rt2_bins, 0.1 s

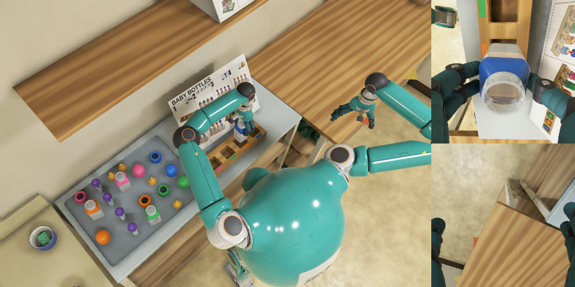R 151 -429 281, 0 -1 -100, 75 66 0, 126, tips 0 -75 146, 12 74 147, -12 74 147. L 407 -91 163, -3 0 -100, 99 15 -3, 45, tips 0 32 145, 12 -30 147, -12 -30 147. Base. Camera -221 445 1453, 41 -27 -87, -52 -85 2

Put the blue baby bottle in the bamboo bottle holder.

0 128 128 128 128 128 128 0 128 128 128 128 128 128 128 128 128 131 111 125 128 129 130 194 128 128 128 128 128 128 128 128 128 128 128 128
